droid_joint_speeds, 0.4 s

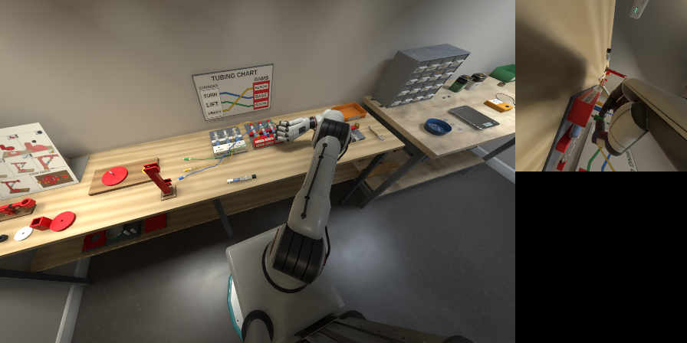R joints 45 68 55 18 128 106, 698 -259 928, 81 51 -30, -53 85 0, 0, tips 25 52 154, 26 79 156, 9 64 89, -14 61 79, -31 59 72. Torso joints 531. Base. Camera 10 127 1589, 55 -22 -81, -37 -93 0

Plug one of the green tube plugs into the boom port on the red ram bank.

[0.03, 0.03, -0.04, -0.04, 0.04, -0.03, 1.00, -0.003, -0.017, 0.008, -0.002, 0.019, 0.010, 0.000, 0.000, 0.000, 0.000, 0.000, 0.000, 0.000, 0.000, 0.000, 0.000, 0.000, 0.000, 0.000]
